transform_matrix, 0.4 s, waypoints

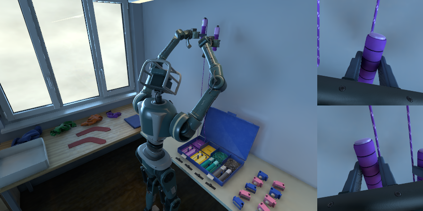R 537 -29 951, 96 24 -12, -25 97 -1, 30. L 559 102 1005, 96 -26 -5, 26 97 -1, 30. Base. Camera -563 -750 1064, 56 71 -44, 78 -62 -1
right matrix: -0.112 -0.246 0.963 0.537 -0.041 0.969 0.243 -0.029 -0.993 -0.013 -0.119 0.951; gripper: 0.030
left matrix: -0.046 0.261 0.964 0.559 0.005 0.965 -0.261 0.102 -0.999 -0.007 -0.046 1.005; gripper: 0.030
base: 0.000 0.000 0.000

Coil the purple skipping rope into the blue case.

right matrix: -0.207 -0.248 0.947 0.522 -0.065 0.969 0.239 -0.015 -0.976 -0.012 -0.217 0.897; gripper: 0.000
left matrix: -0.046 0.262 0.964 0.553 0.005 0.965 -0.262 0.115 -0.999 -0.007 -0.046 1.005; gripper: 0.000
